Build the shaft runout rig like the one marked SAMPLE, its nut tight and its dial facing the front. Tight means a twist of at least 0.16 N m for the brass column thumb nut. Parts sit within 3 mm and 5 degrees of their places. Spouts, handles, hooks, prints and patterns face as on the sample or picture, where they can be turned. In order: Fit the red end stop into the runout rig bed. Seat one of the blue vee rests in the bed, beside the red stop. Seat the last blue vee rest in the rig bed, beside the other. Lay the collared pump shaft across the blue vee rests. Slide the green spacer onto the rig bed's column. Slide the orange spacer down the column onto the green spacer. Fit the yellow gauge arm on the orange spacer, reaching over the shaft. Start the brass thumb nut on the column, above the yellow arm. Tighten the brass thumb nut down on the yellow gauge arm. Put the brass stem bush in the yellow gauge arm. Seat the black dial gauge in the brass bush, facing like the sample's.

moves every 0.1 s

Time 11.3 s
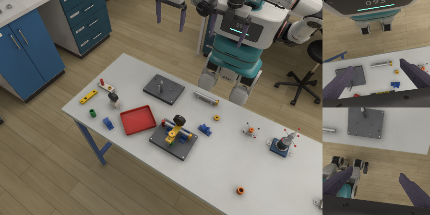C555 R512667502500600500417500556128e507619574 L574656458500600500583500445128e642603427

hold
B500500497
B500500488
B500500476
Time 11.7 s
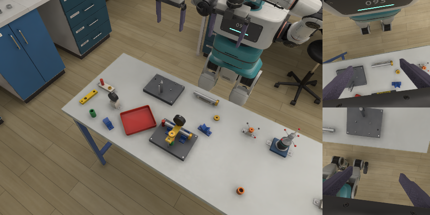C555 R512667503500600500418500557128e508619576 L574656458500600500582500443128e640603427

B500500465
R500500501 L499500501 B500500455
R500500501 B500500445
B500500437
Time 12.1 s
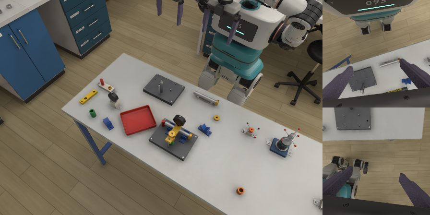C555 R511667521500600500428500569128e517619591 L565656467500600500573500431128e628603425

R500500501 B500500431
R500500501 B500500427
B500500424
B500500423
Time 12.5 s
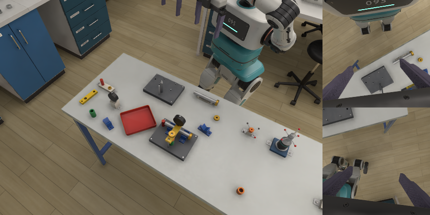C555 R515667546500600500445501584128e535620612 L555656481500600500555500417128e607603426

B500500424
B500500427
B500500432
B500500438
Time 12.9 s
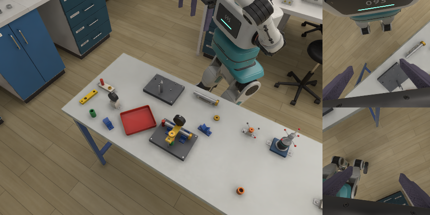C555 R523667568500600499464501593128e558620629 L548656496500600500536500407128e587603431

B500500446
B500500456
R500500499 B500500467
B500500478
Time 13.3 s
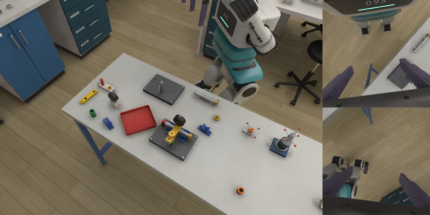C555 R530667580500600499476501597128e574620637 L546656505500600500524500403128e575603437

R499500499 L500500499 B500500489
R499500499 B505500497
B517500501
B533500501
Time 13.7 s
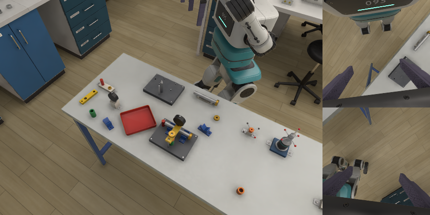C555 R527667580500600500477500597128e573619636 L542656505499600500523500403128e571603437

B546500500
B554500500
B557500500
B555500500
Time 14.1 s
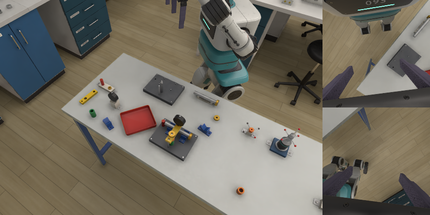C555 R503667574500600500477500597128e552619631 L518656499500600500523500403128e550603432

B548500500
B536500500
B522500500
B508500502
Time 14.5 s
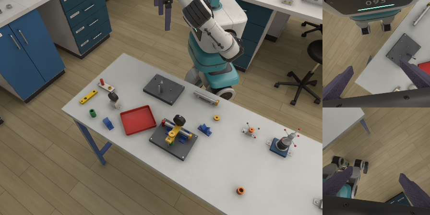C555 R489667571500600500477500597128e535619627 L504657496500600500523500403128e533603428

B500500507
B498500517
B499500528
B500500539
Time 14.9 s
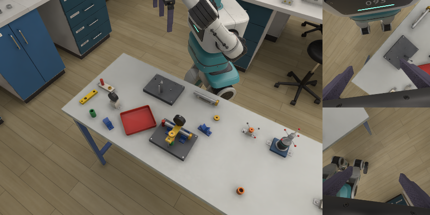C555 R486667565500600500471500596128e530619625 L506656492500600500529500404128e537603426

R499500499 L500500499 B500500548
B500500556
L501500499 B501500563
R500500499 L500500499 B501500569
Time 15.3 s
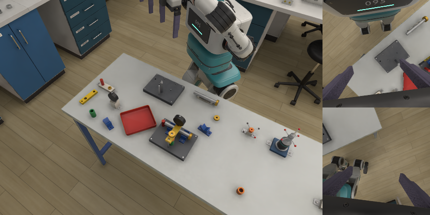C555 R477667547500600500455500589128e511619615 L511656479500600500546500411128e552603420

B500500574
B500500577
B500500578
B500500579
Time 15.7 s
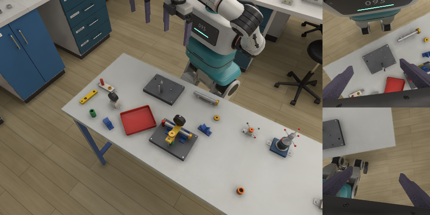C555 R471667522500600500435500576128e488619596 L519656463500600500565500424128e573603415

B500500578
B500500574
B500500570
B500500564
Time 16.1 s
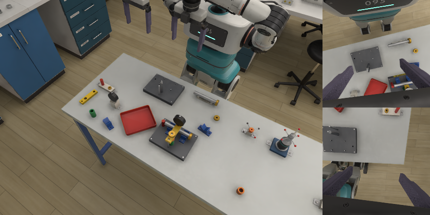C555 R471667497500600500420500560128e471619573 L531656450500600500581500441128e595603416

B500500557
B500500549
B500500540
B500500530
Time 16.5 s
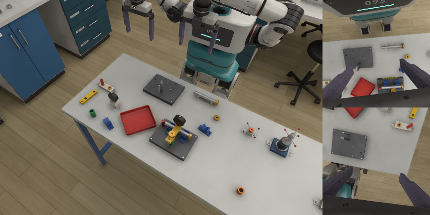C555 R474667482500600500412500548128e462619555 L540656444500600500588501453128e609603419

R500500501 B500500520
L499500501
R499500501
R499500501
